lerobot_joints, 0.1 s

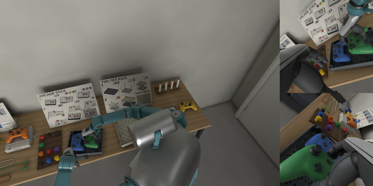R joints 78 0 -70 69 45 -66 25, 590 91 80, 1 -3 -100, 77 64 -1, 61, tips 15 9 124, 21 84 125, 4 85 125. L joints 97 71 -75 125 73 -71 40, 488 263 213, 0 0 -100, -96 28 0, 82, tips 15 2 125, 21 -95 126, 4 -95 126. Torso joints 240. Base. Camera -62 299 1207, 41 -52 -75, -81 -59 -3
{"right_j1.pos": 77.6, "right_j2.pos": 0.3, "right_j3.pos": -70.0, "right_j4.pos": 69.3, "right_j5.pos": 45.2, "right_j6.pos": -66.2, "right_j7.pos": 24.6, "right_grip.pos": 63, "right_thumb_x.pos": 15.3, "right_thumb_y.pos": 9.3, "right_thumb_z.pos": 124.4, "right_index_x.pos": 21.3, "right_index_y.pos": 84.5, "right_index_z.pos": 125.3, "right_middle_x.pos": 4.4, "right_middle_y.pos": 85.5, "right_middle_z.pos": 125.2, "left_j1.pos": 96.9, "left_j2.pos": 70.7, "left_j3.pos": -74.8, "left_j4.pos": 125.4, "left_j5.pos": 72.7, "left_j6.pos": -71.2, "left_j7.pos": 40.4, "left_grip.pos": 85, "left_thumb_x.pos": 15.1, "left_thumb_y.pos": 1.7, "left_thumb_z.pos": 124.6, "left_index_x.pos": 21.4, "left_index_y.pos": -95.3, "left_index_z.pos": 125.6, "left_middle_x.pos": 4.4, "left_middle_y.pos": -94.6, "left_middle_z.pos": 125.7, "t1.pos": 239.5, "forward.pos": 0.0, "left.pos": 0.0, "turn_left.pos": 0.0}

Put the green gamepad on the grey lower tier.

{"right_j1.pos": 75.5, "right_j2.pos": 0.0, "right_j3.pos": -70.7, "right_j4.pos": 67.5, "right_j5.pos": 43.7, "right_j6.pos": -63.5, "right_j7.pos": 24.1, "right_grip.pos": 48, "right_thumb_x.pos": 16.2, "right_thumb_y.pos": 36.1, "right_thumb_z.pos": 120.4, "right_index_x.pos": 20.7, "right_index_y.pos": 66.9, "right_index_z.pos": 123.4, "right_middle_x.pos": 4.6, "right_middle_y.pos": 75.4, "right_middle_z.pos": 123.4, "left_j1.pos": 96.9, "left_j2.pos": 70.7, "left_j3.pos": -74.8, "left_j4.pos": 125.4, "left_j5.pos": 72.7, "left_j6.pos": -71.2, "left_j7.pos": 40.4, "left_grip.pos": 85, "left_thumb_x.pos": 15.7, "left_thumb_y.pos": 1.7, "left_thumb_z.pos": 124.7, "left_index_x.pos": 21.3, "left_index_y.pos": -95.0, "left_index_z.pos": 125.1, "left_middle_x.pos": 4.4, "left_middle_y.pos": -94.8, "left_middle_z.pos": 125.7, "t1.pos": 239.5, "forward.pos": 0.1, "left.pos": 0.0, "turn_left.pos": 0.0}
